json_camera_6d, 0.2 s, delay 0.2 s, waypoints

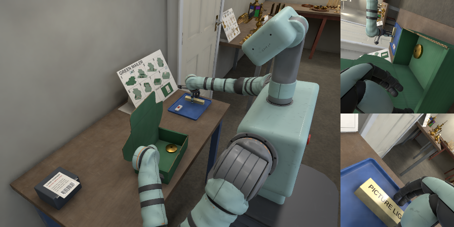R 158 -90 1470, -1 81 59, 48 -51 71, 54, tips 12 6 105, 18 73 106, 4 71 105. L -97 182 903, -40 53 75, -39 65 -66, 31, tips 12 -18 104, 17 -61 106, 4 -61 105. Base. Camera 804, 0 -81 -58
{"right": {"position": [0.158, -0.090, 1.470], "rotation": [-0.879, -0.284, 0.383, 0.477, -0.512, 0.715], "gripper": 0.054, "thumb": [0.012, 0.006, 0.105], "index": [0.018, 0.073, 0.106], "middle": [0.004, 0.071, 0.105]}, "left": {"position": [-0.097, 0.182, 0.903], "rotation": [0.832, 0.552, 0.053, -0.387, 0.647, -0.657], "gripper": 0.031, "thumb": [0.012, -0.018, 0.104], "index": [0.017, -0.061, 0.106], "middle": [0.004, -0.061, 0.105]}, "base": [0.000, 0.000, 0.000]}

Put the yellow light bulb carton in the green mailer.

{"right": {"position": [0.158, -0.089, 1.472], "rotation": [-0.879, -0.285, 0.382, 0.477, -0.513, 0.714], "gripper": 0.041, "thumb": [0.012, 0.012, 0.105], "index": [0.018, 0.066, 0.106], "middle": [0.004, 0.063, 0.105]}, "left": {"position": [-0.097, 0.182, 0.902], "rotation": [0.832, 0.552, 0.054, -0.387, 0.647, -0.656], "gripper": 0.032, "thumb": [0.011, -0.017, 0.104], "index": [0.017, -0.061, 0.106], "middle": [0.003, -0.061, 0.105]}, "base": [0.001, -0.001, 0.000]}
